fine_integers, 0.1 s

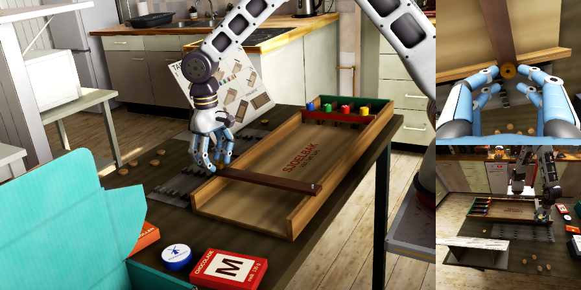R 826 186 84, -1 0 -100, 20 98 0, 31, tips 18 -23 147, 18 24 147, -18 23 146, -18 -23 147. Base. Camera 227 961 543, 55 -74 -39, -82 -55 -12
82606,18557,8433,-3221,-31183,48,3131,1798,-2333,14671,1842,2398,14682,-1842,2297,14616,-1842,-2292,14660,0,0,0

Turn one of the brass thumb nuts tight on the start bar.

82498,19441,8433,5231,-30920,74,3130,1797,-2326,14668,1842,2434,14687,-1842,2328,14625,-1842,-2324,14668,0,11,-1
